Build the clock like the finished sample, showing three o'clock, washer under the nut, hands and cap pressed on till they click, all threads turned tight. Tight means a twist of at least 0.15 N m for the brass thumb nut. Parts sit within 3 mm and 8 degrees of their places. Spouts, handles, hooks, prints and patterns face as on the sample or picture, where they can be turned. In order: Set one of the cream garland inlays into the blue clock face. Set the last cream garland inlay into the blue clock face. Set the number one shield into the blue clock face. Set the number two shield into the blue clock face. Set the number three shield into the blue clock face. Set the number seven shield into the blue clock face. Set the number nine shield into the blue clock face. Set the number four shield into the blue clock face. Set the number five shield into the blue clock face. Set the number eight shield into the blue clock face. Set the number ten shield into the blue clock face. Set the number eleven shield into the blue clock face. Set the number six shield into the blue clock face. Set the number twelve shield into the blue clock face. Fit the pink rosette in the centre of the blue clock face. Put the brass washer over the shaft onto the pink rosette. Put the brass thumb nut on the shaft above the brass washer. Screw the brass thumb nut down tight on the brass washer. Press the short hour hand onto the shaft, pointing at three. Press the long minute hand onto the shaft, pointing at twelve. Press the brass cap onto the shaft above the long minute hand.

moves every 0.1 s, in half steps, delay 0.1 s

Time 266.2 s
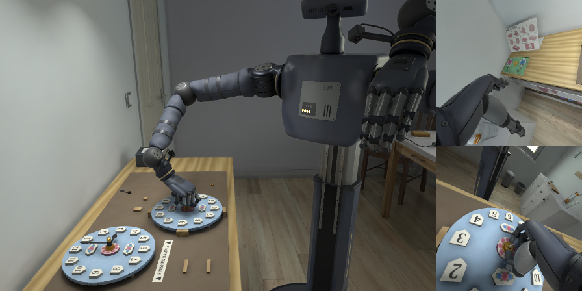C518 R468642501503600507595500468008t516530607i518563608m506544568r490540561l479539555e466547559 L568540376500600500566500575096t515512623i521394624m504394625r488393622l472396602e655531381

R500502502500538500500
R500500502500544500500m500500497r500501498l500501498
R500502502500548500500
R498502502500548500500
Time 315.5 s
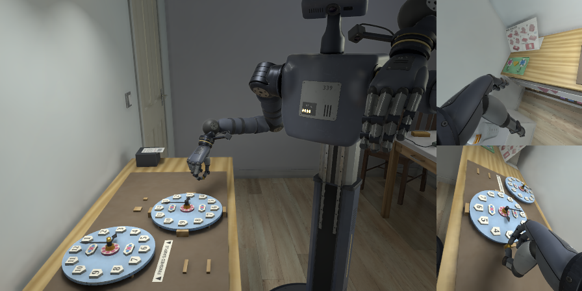C518 R480632537506600496441500419002t518534606i518557608m507544564r490542558l478541552e560587593 L569540376500600500566500575096t515512623i521394624m504394625r488393622l472396602e655531381

R464500399e420542468
R466504401
R469508409500502500500
R473508420
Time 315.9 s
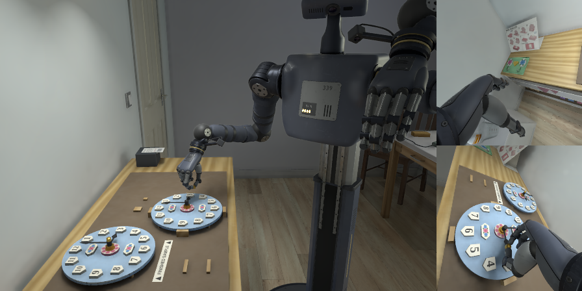C518 R473632518506600495440500420002t518534606i518557608m507544564r490542558l478541552e544597585 L569540376500600500566500575096t515512623i521394624m504394625r488393622l472396602e655531381

R481504444
R490502466
R496502485
hold
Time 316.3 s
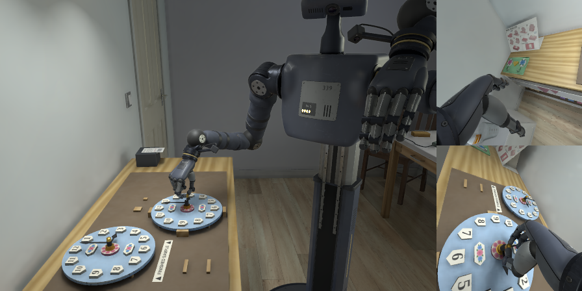C518 R468633502507600495439500421002t518534606i518557608m507544564r490542558l478541552e535602577 L568541375500600500566500575096t515512623i521394624m504394625r488393622l472396602e655531381

hold
R500500500
hold
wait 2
R500502502
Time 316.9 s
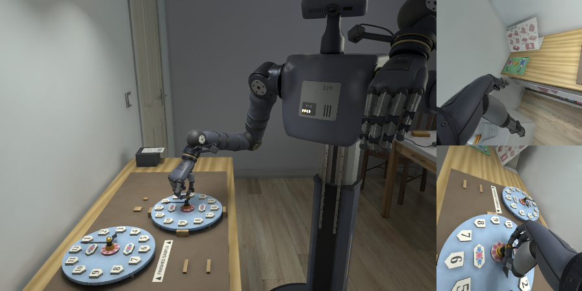C518 R467634502506600495439500421002t518534606i518557608m507544564r490542558l478541552e534602577 L568540376500600500566500575096t515512623i521394624m504394625r488393622l472396602e655531381

R500504502
R500506500502500498500
R500508500
R498510500502500498500
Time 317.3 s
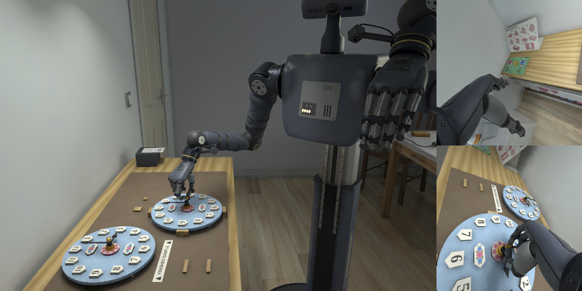C518 R467635502507600496439501421002t518534606i518557608m507544564r490542558l478541552e534602577 L568540376500600500566500575096t515512623i521394624m504394625r487393622l472396602e655531381

R500510500
R500506500
hold
hold
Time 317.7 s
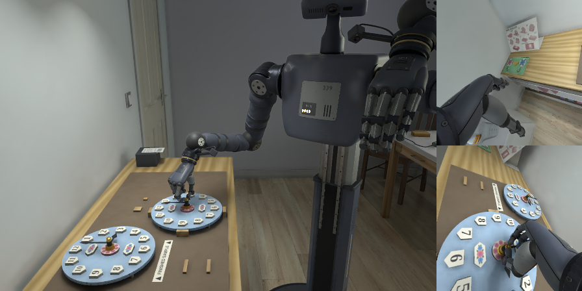C518 R467636502508600497439502421002t518534606i518557608m507544564r490542558l478541552e534603576 L568540376500600500566500575096t515512623i521394624m504394625r488393622l472396602e655531381

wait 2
Rt500508496i502491495m500500501l501500501
R500502500502500500500t501514492i503486491
Rt502518490i504482488l501500500
R500504500m500500499r499501499l500500499
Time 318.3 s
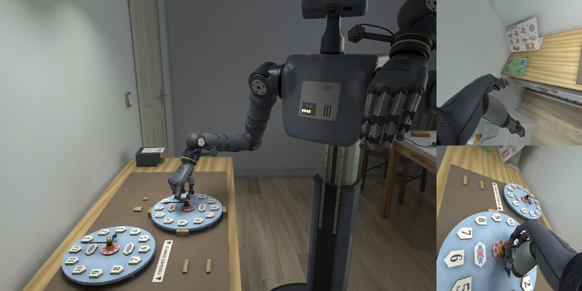C518 R467637502508600497439502421001t518534606i519557608m507544565r490542558l479541553e534603576 L569540376500600500566500575096t515512623i521394624m504394625r487393622l472396602e655531381

R500508500t502519489
R500512502m500501498
R500518502500500498500r500500499l500500499
R500524502
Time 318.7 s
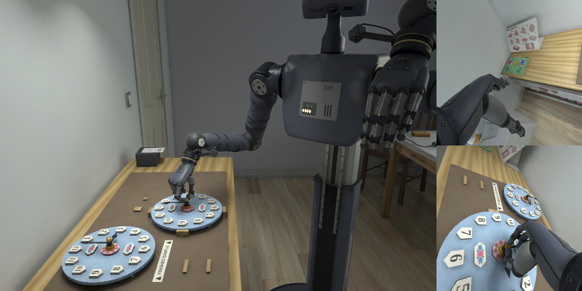C518 R467637502507600497439502421002t518534606i518557608m507545563r490543557l478541552e534603576 L569540376500600500566500575096t515512623i521394624m504394625r488393622l472396602e655531381

R500528502
R500530502
R500530500
R500532500
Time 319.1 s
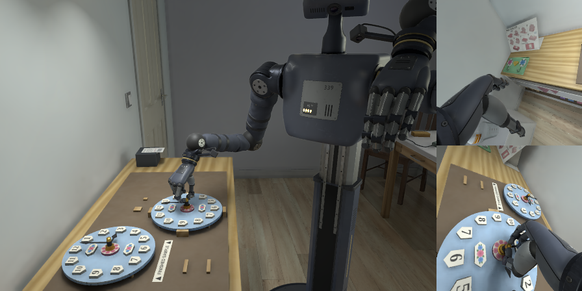C518 R467637502507600496439501421002t518534605i518558607m507545563r490543556l478541551e534603576 L569540376500600500566500575096t515512623i521394624m504394625r487393622l472396602e655531381

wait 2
R500524500
R500516500
R500508500
R500502500t502514493i503485492
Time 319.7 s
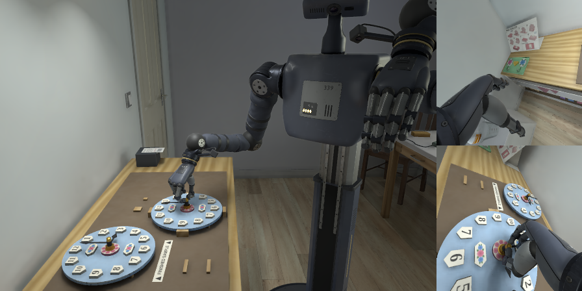C518 R467637502507600497439502421002t518534605i519558607m507545563r490543556l478541551e534603576 L569540376500600500566500575096t515512623i521394624m504394625r488393622l472396602e655531381

R500500500t500505498i501495498
R500500500t500499499i500501499
Rt500498499i500503499
Rt500496499i499504499
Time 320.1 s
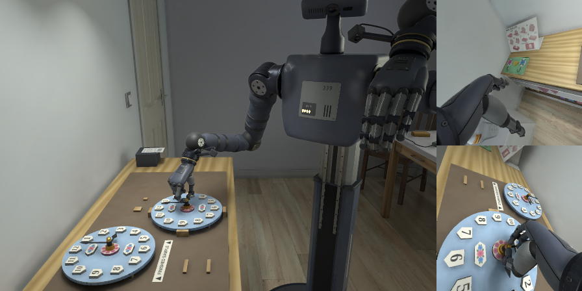C518 R467637502508600497439503421003t518534605i518558607m507545563r490543556l478541551e534603576 L569540376500600500566500575096t515512623i521394624m504394625r488393622l472396602e655531381

Rt500495500i499504500
Rt500497500i499504500m500499502r500499502l500499501
Rt500499501i500504501m500499506r500499504l500499503
Rt500500501m500498507
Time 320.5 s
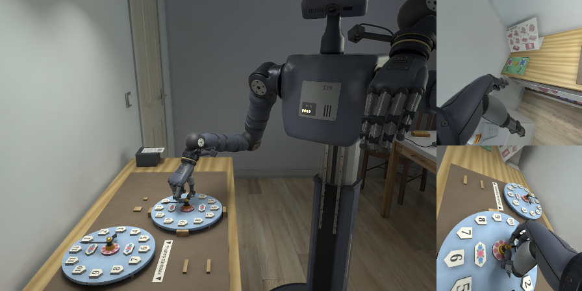C518 R467637502508600497439503421010t518529605i518563607m507545564r490542557l478541552e534602576 L568540376500600500566500575096t515512623i521394624m504394625r488393622l472396602e655531381

Rm500499507r500499506l501499505
Rm500500505
R500498500m500500504r500499505l500500503
R500492500r500500502l500500502
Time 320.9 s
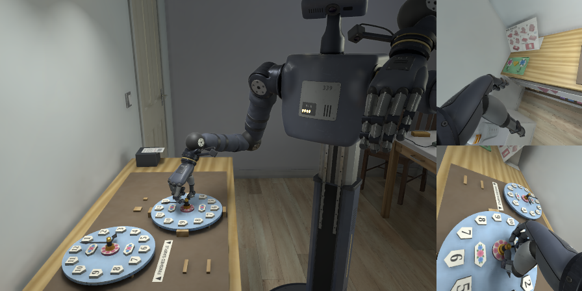C518 R467637502508600497439503421010t518529606i518565608m507543572r490541563l479539557e534602576 L568540376500600500566500575096t515512623i521394624m504394625r488393622l472396602e655531381

R502484498r500500502l500500502
R510470490
R518458477500500502500t499496501i499504500
R536454457501500504500t499488501i498513500
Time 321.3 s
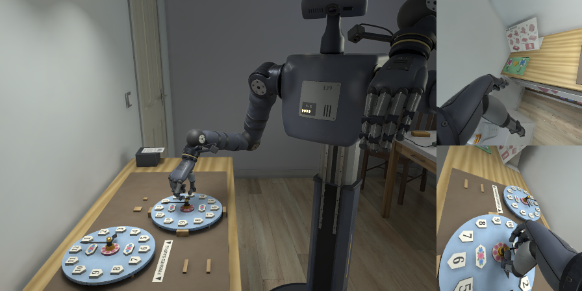C518 R468632500508600497439503421010t518529606i518565608m507543574r490540566l478540559e533602576 L568540376500600500566500575096t515512623i521394624m504394625r488393622l472396602e655531381

R551454442503500505500t498489501e496520463
R559452429503500507500t499491500e495526448
R561454425501500506500e490526441
R558458431501500504500e488524439
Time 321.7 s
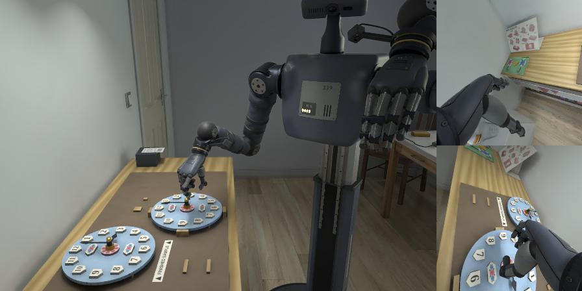C518 R477623489504600499439501421028t516518607i516577608m507543574r490540566l478540559e531606569 L568540376500600500566500575096t515512623i521394624m504394625r488393622l472396602e655531381

R551462440501500504500e486522437
R536472455e490514452
R523484473500500502500e493508468
R510494488e498504486
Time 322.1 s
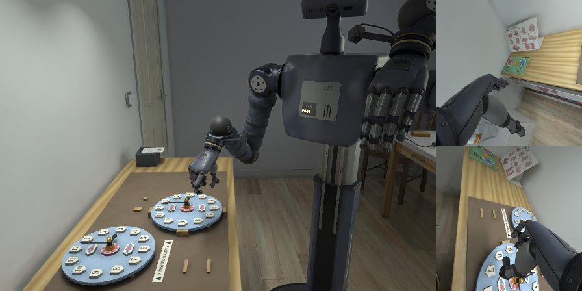C518 R488615476500600500439500421030t516516607i516578608m507543574r490540566l478540559e529610557 L569540376500600500566500575096t515512623i521394624m504394625r487393622l472396602e655531381

hold
hold
hold
hold
